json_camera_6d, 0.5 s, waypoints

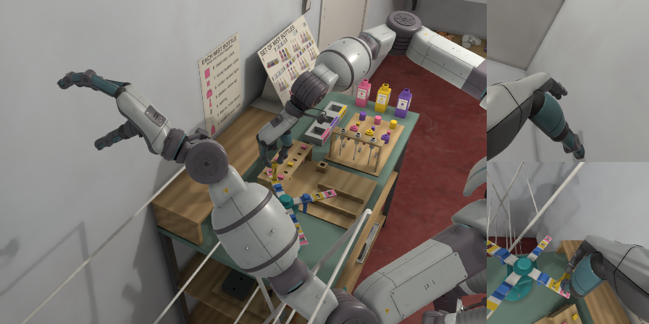R 97 -5 1336, 5 75 65, -96 22 -18, 6, tips 22 39 153, 24 76 155, 9 55 79. L -302 -95 824, -96 6 27, 20 80 56, 119, tips 21 14 152, 30 -130 154, 6 -130 154. Camera 1158, -4 -76 -65
{"right": {"position": [0.097, -0.005, 1.336], "rotation": [0.276, 0.620, -0.734, -0.960, 0.216, -0.179], "gripper": 0.006, "thumb": [0.022, 0.039, 0.153], "index": [0.024, 0.076, 0.155], "middle": [0.009, 0.055, 0.079]}, "left": {"position": [-0.302, -0.095, 0.824], "rotation": [0.183, -0.593, 0.784, 0.203, 0.803, 0.560], "gripper": 0.119, "thumb": [0.021, 0.014, 0.152], "index": [0.030, -0.130, 0.154], "middle": [0.006, -0.130, 0.154]}}

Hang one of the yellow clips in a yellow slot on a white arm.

{"right": {"position": [0.098, 0.008, 1.347], "rotation": [0.276, 0.620, -0.734, -0.960, 0.216, -0.179], "gripper": 0.000, "thumb": [0.023, 0.050, 0.150], "index": [0.025, 0.066, 0.152], "middle": [0.009, 0.056, 0.079]}, "left": {"position": [-0.302, -0.095, 0.824], "rotation": [0.183, -0.593, 0.784, 0.203, 0.803, 0.560], "gripper": 0.119, "thumb": [0.021, 0.013, 0.152], "index": [0.030, -0.130, 0.154], "middle": [0.006, -0.130, 0.154]}}
